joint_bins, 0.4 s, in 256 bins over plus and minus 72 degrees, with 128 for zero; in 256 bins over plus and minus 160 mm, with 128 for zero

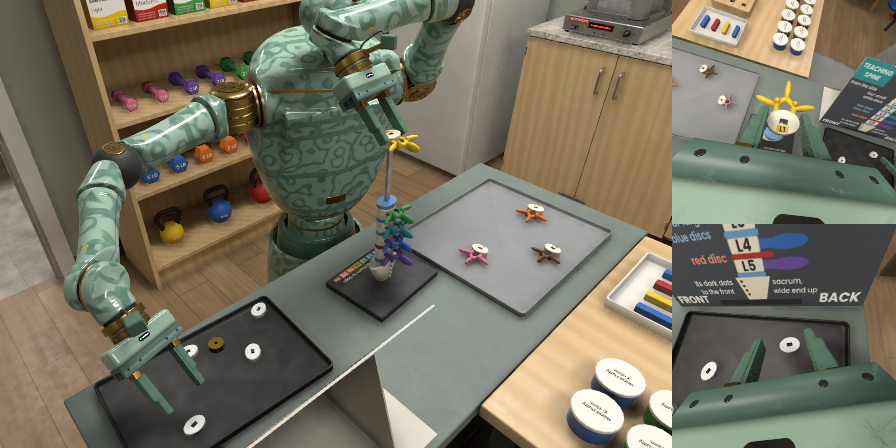R joints 105 64 -102 58 -63 56 -72, 684 -496 835, 58 37 -73, 54 -84 1, 55. L joints 157 -4 -101 88 -118 115 69, 508 -40 1111, 63 26 -73, 38 -92 1, 42. Torso joints 174. Base. Camera 1227 -463 1503, -75 32 -58, 40 91 -1

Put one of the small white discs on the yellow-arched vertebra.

125 126 129 126 130 126 127 127 126 128 128 130 127 127 131 74 128 128 128 128
